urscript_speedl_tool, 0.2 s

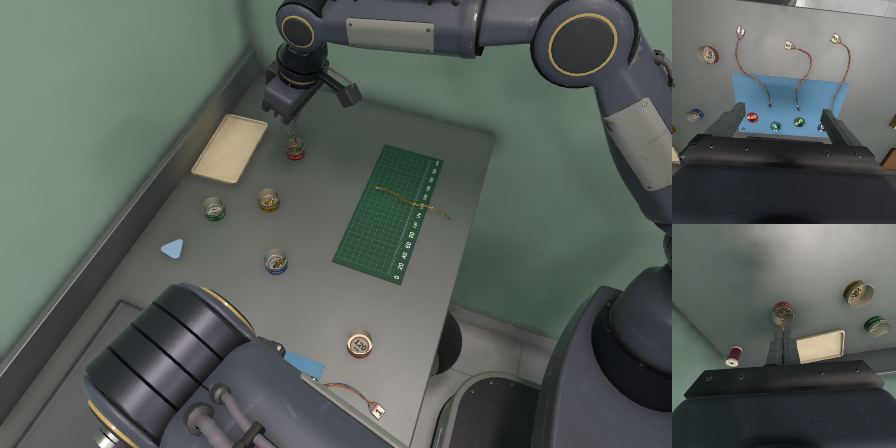R -81 556 566, -21 97 12, -49 0 -87, 1. L -84 470 72, 0 100 0, -37 0 -93, 110. Camera 622, 0 83 55, 100 0 0

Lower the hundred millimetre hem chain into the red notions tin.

speedl(in_tool([0.024, 0.002, 0.076, 0.00, 0.00, 0.00]), a=5) # right
rq_move(255) # right
speedl(in_tool([0.000, 0.000, 0.000, 0.00, 0.00, 0.00]), a=5) # left
rq_move(0) # left
